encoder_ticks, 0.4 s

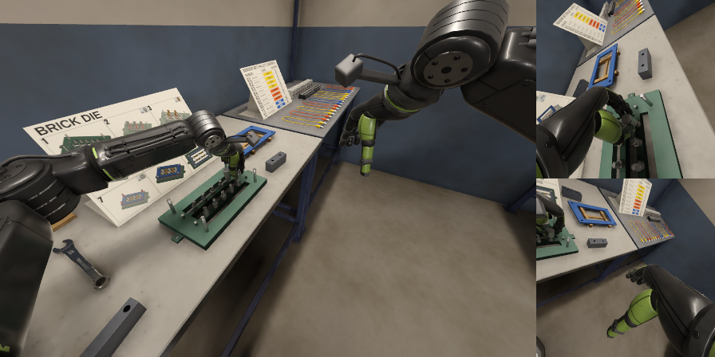R joints 111 48 -74 112 82 -98 62, 457 -183 230, 0 0 -100, 100 0 0, 96, tips 15 -12 123, 21 106 124, 4 106 125, -13 107 122, -28 104 102. L joints 94 31 -88 87 66 -68 50, 604 100 70, 0 -2 -100, -99 17 -1, 17, tips 14 -29 124, 24 -61 126, 6 -62 125, -10 -43 56, -22 -42 51. Torso joints 310. Base. Camera 109 0 440, 78 0 -62, 0 -100 0
3311,2598,1210,3321,2978,934,2749,96,15,-12,123,21,106,124,4,106,125,-13,107,122,-28,104,102,3123,2406,1050,3038,2803,1270,2622,17,14,-29,124,24,-61,126,6,-62,125,-10,-43,56,-22,-42,51,310,0,0,2048

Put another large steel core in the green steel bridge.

3309,2597,1209,3318,2977,936,2747,96,15,-12,123,21,106,124,4,106,125,-13,107,122,-28,104,102,3102,2407,1044,3038,2785,1286,2628,2,17,-49,118,22,-50,122,6,-54,121,-11,-43,56,-21,-42,51,310,0,0,2048
